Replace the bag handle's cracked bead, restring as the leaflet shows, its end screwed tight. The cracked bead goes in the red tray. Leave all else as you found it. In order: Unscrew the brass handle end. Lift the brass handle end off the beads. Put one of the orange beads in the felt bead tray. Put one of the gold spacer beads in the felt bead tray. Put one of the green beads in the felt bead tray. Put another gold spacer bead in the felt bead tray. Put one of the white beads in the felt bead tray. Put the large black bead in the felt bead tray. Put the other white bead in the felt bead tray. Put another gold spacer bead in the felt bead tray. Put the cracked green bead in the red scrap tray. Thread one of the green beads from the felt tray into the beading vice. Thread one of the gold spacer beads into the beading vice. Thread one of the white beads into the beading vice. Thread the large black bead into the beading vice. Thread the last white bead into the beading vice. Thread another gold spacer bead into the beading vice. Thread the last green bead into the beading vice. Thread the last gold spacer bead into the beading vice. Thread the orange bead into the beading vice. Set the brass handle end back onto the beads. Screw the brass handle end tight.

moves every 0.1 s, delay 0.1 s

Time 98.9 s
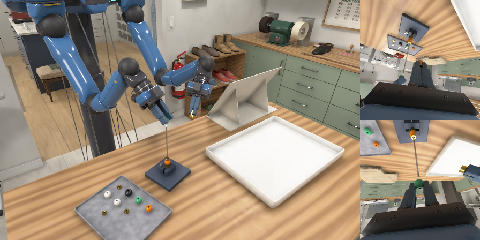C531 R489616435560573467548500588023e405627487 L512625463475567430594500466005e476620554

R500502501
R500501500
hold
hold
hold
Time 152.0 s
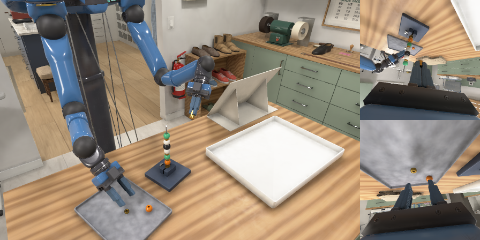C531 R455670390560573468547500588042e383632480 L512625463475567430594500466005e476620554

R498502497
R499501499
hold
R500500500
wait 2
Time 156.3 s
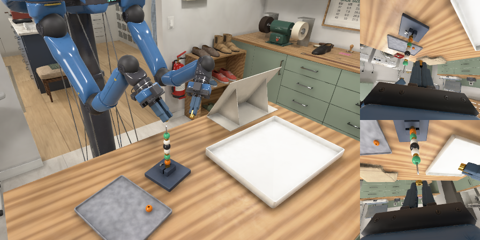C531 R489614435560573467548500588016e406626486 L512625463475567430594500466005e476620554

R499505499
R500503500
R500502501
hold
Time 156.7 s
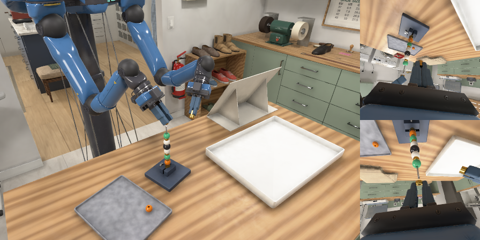C531 R489617435560573467548500588016e404627487 L512625463475567430594500466005e476620554

hold
hold
R499503499
R499506499
R500508500
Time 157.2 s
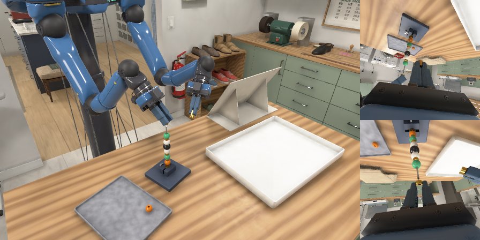C531 R489618435560573467548500588016e404628487 L512625463475567430594500466005e476620554

R500510501
R500514501
R500517500
R500514500
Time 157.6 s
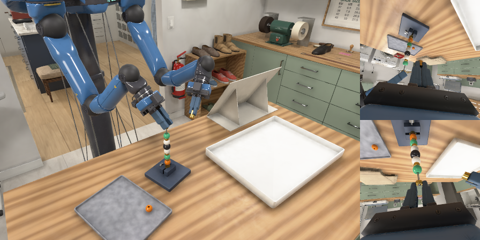C531 R489623435560573468548500588016e401629489 L512625463475567430594500466005e476620554

R499508500500500500526
R499505500
hold
hold
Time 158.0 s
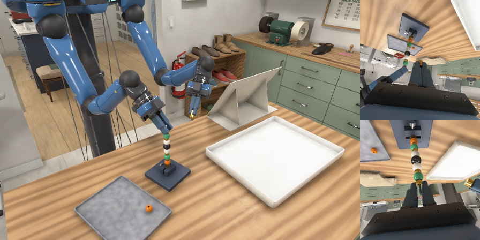C531 R489627435560573468547500588016e399630490 L512625463475567430594500466005e476620554

hold
hold
hold
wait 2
R488500507
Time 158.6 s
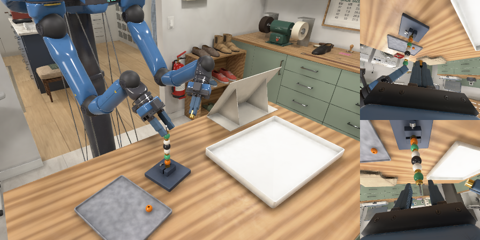C531 R489627435560573468548500588042e399630490 L512625463475567430594500466005e476620554

R476502511
R469510504
R468519493
R478527478
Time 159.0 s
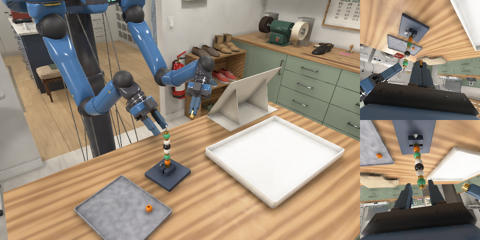C531 R481629437560573468548500588042e393634494 L512625463475567430594500466005e476620554

R491530467
R498532462
R499531461
R498530462
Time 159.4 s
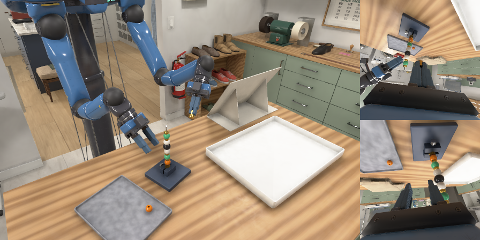C531 R475642425560573468547500588042e387635492 L512625463475567430594500466005e476620554

R496530463
R496530462
R497530462
R498530462
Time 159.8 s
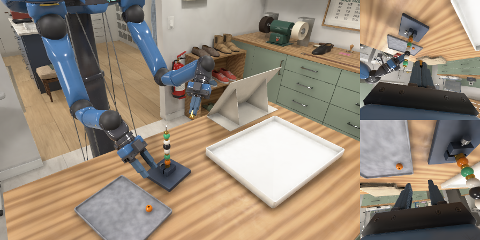C531 R474656408560573468547500588042e388633486 L512625463475567430594500466005e476620554

R498528465
R499521474
R499512484
R499505492
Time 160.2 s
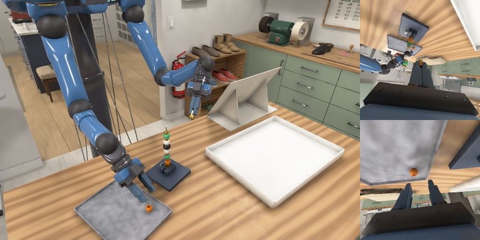C531 R473669393560573468547500588042e391628477 L512625463475567430594500466005e476620554

R499502496
hold
hold
hold
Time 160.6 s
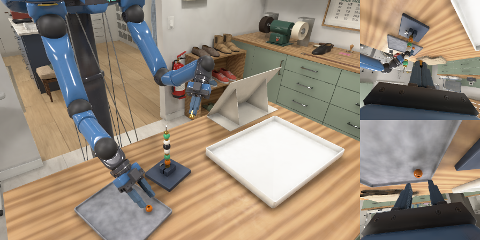C531 R473670390560573468548500588042e392627475 L512625463475567430594500466005e476620554

R503512498
R506522497
R505520498
R502512499500501500476
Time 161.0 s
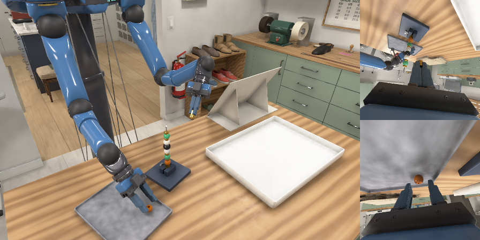C531 R475676390560573468547500588042e393626474 L512625463475567430594500466005e476620554

R500506500
R500502500
hold
hold
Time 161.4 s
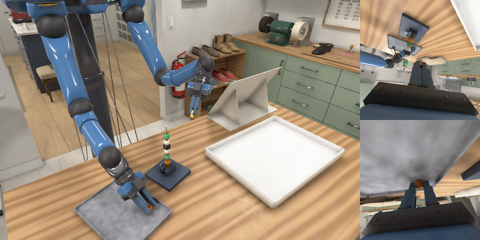C531 R475679389560573467548500588024e394626473 L512625463475567430594500466005e476620554

hold
R500500500500500500492
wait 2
R500485502
R501469505
R504458513
R507453521
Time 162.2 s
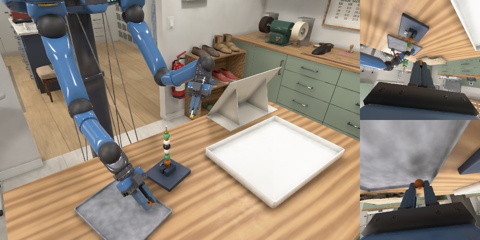C531 R475673390560573467548500588023e393627474 L512625463475567430594500466005e476620554

R509452526
R510452528
R510453528
R510453528
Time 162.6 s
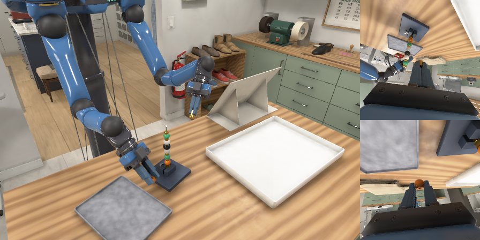C531 R479652401560573467548500587023e393629479 L512625463475567430594500466005e476620554

R510453528
R509453528
R509453528
R511454529
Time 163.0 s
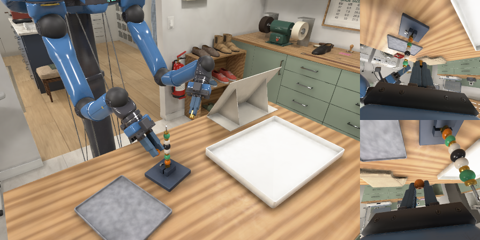C531 R482631413560573467549500587023e398628481 L512625463475567430594500466005e476620554

R513462534
R514472539
R512485535
R509496526500499500500
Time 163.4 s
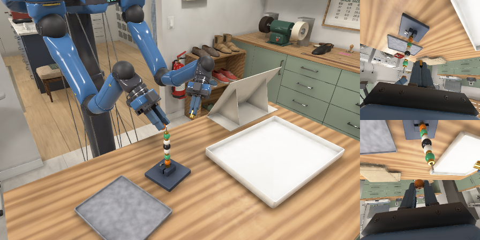C531 R487615428560573467548500587023e405625483 L512625463475567430594500466005e476620554

R504504514
R501507504
R500507500
R500505500
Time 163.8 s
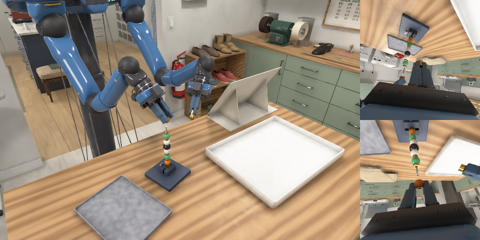C531 R490615435560573467548500588023e405626487 L512625463475567430594500466005e476620554

R500503500
R500502500
hold
hold
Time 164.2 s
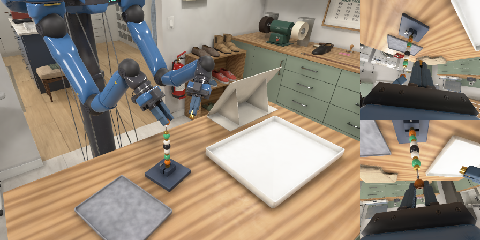C531 R490617435560573467548500588023e404627487 L512625463475567430594500466005e476620554

hold
R499503501
R498507501
R498512501
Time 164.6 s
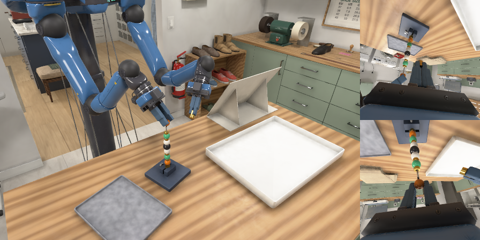C531 R489618435560573467548500588023e404627487 L512625463475567430594500466005e476620554

R499514500
R500512500
R500509500500500500519
R500505500
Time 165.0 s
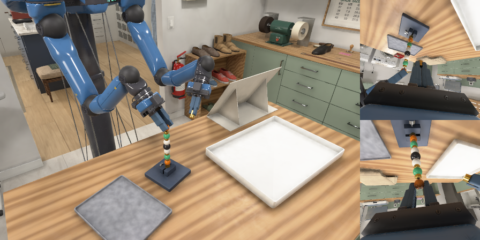C531 R489624435560573467548500588023e401629489 L512625463475567430594500466005e476620554

hold
hold
R500500501
hold
R499500500
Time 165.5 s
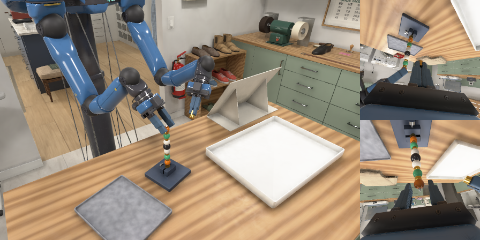C531 R489625435560573467548500588042e401630490 L512625463475567430594500466005e476620554

hold
hold
hold
R487500508 L496497496507490509500
R473500516 L492495493514479518500
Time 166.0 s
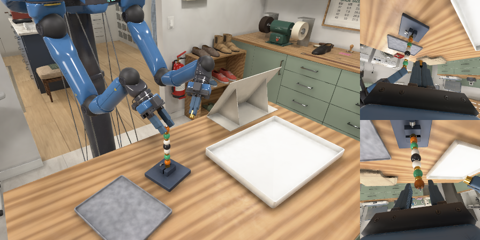C531 R489625435560573467548500588042e400630490 L512625463475567430594500466005e476620554

R461500521 L490493491518473521500
R457499523 L490493491519470522500
R464499520 L488492489519467522500
R476500514 L487491487520464522500
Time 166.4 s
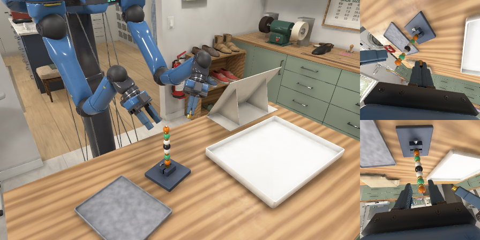C531 R474625443560573467548500588042e389635496 L509623459478576439594533507005e476616548

R488501507 L487490486520461522500
L487490485520458521500
L487490485520456519500
L486490485519455518500
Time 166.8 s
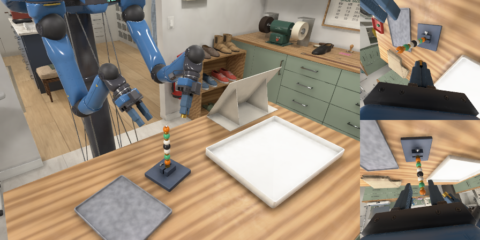C531 R467625447560573467548500588042e384637500 L503619453483586452556548567005e474609538

L485490486518453516500
L485490486518452513500
L485493486517452511500
L485496486515452509500
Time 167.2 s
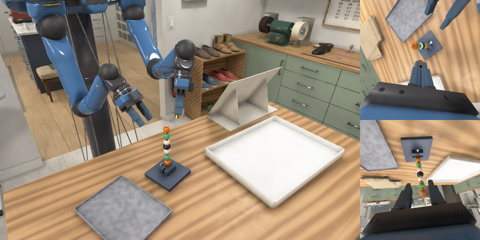C531 R467625447560573467548500588042e384637500 L497615446489594469485529594005e471598526

L486497485514453507500
L486497486513454505500
L489498489512456502500
L492500493510458500500
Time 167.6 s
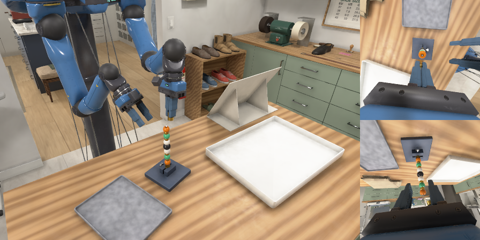C531 R467625447560573467548500588042e384637500 L490613440495599486423505563005e466586517

L494500495509461499500
L495500496507466499500
L496502497504480499500
L499504499
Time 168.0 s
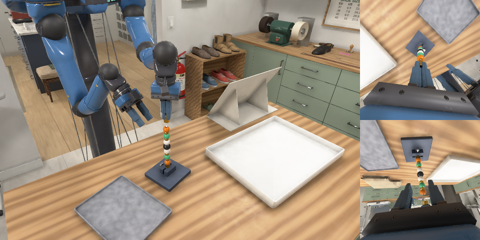C531 R467625447560573467548500588042e384637500 L487614437500600499400500510005e463574511

L500504500500499500500
L500503500
L500503501
hold
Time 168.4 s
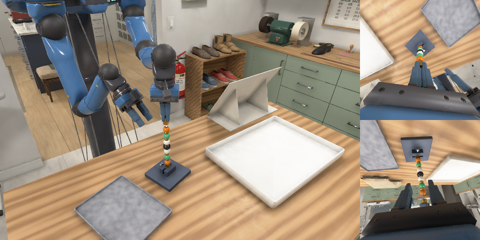C531 R467625447560573467548500588042e384637500 L487616436500600500400500504005e463573511

L500500500
hold
hold
L500501500
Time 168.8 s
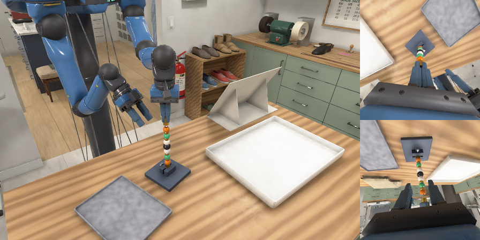C531 R467625447560573467548500588042e384637500 L487616436500600500400500504005e463574511

L500502500
L500503500
L500504500
L500504501
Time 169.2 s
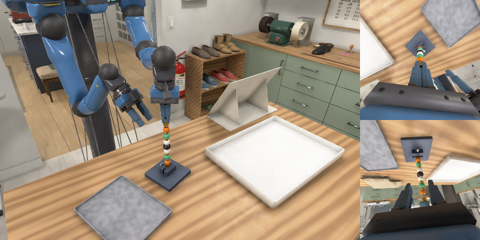C531 R467625447560573467548500588042e384637500 L487617436500600500400500504005e463574511

L500504501
L500505501
hold
hold
